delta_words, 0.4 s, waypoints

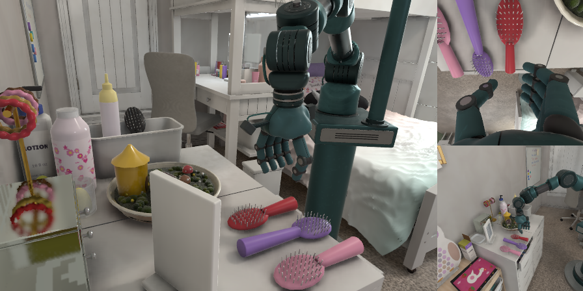R 159 265 595, 11 99 8, -46 -2 89, 45, tips 0 -33 145, 35 30 147, 12 30 147, -12 30 147, -35 30 147. Camera 384, 1 35 94, 100 -3 0

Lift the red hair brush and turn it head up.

R right 4 down 27 tipaway 5 tipright 2t500501500
